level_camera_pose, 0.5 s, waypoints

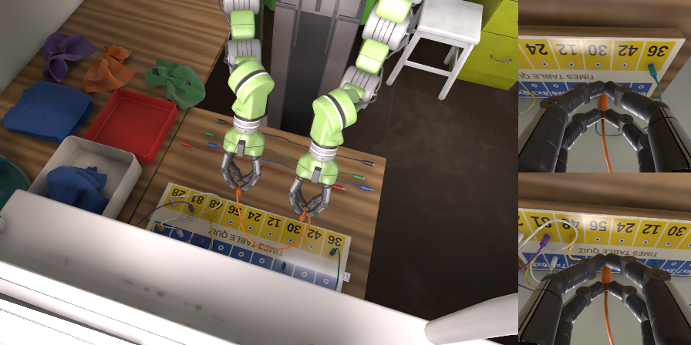R -30 763 394, -10 89 -44, 98 1 -20, 0, tips 18 -5 147, 18 7 147, -18 11 147, -18 -7 147. L 131 777 331, -14 87 -48, 95 -1 -30, 0, tips 18 6 147, 18 -6 147, -18 -11 147, -18 7 147. Base. Camera 942, 2 88 48, 100 -2 0
R492691348490589456598501480000t500500500i500500500m500500500r500500500 L533694333486587452595499470000t500500500i500500500m500500500r500500500 B500500500

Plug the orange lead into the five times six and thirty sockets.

R493695342490589455598501480000t500505498i500493497m500492497r500507497 L528708327485586451595499470000t500495498i500507497m500508497r500493497
